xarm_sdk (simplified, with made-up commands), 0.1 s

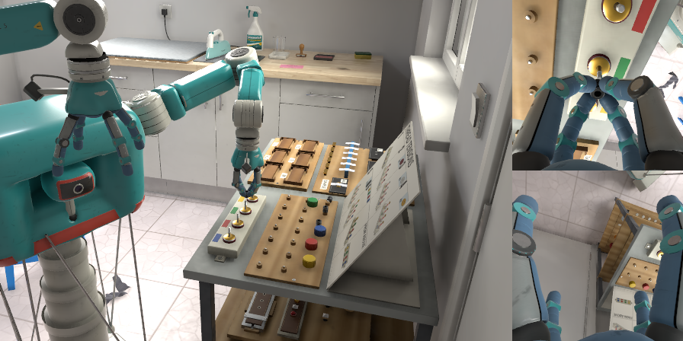R 438 -87 1157, 0 0 -100, 0 100 0, 126, tips 0 -73 123, 72 0 123, 0 72 123, -72 0 123. L 344 361 889, -1 0 -100, -7 -100 0, 10, tips 0 12 123, 11 0 123, 0 -12 122, -12 0 122. Base. Camera 1072 -431 1450, -60 68 -42, 75 67 2
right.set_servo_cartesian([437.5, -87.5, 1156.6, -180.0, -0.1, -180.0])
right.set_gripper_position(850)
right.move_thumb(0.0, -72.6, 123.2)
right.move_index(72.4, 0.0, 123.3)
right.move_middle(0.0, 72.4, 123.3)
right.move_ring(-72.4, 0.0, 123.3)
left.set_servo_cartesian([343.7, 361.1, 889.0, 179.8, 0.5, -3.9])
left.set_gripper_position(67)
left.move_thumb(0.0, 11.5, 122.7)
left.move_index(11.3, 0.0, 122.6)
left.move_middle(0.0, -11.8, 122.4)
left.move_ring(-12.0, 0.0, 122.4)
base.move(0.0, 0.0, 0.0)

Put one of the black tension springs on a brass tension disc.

right.set_servo_cartesian([437.9, -87.6, 1156.5, -180.0, -0.1, -180.0])
left.set_servo_cartesian([342.2, 359.4, 888.7, 179.8, 0.6, -4.4])
left.set_gripper_position(0)
left.move_thumb(0.0, 7.2, 120.3)
left.move_index(4.3, 0.0, 119.4)
left.move_middle(0.0, -4.1, 118.5)
left.move_ring(-4.5, 0.0, 118.9)
